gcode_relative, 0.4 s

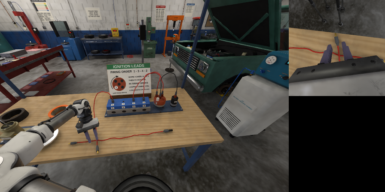R 571 300 77, -47 -20 -86, -40 92 0, 30. Base. Camera 256 -3 653, 79 -3 -62, -4 -100 0

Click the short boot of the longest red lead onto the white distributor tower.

G91 G1 X-11.3 Y-6.7 Z-30.7
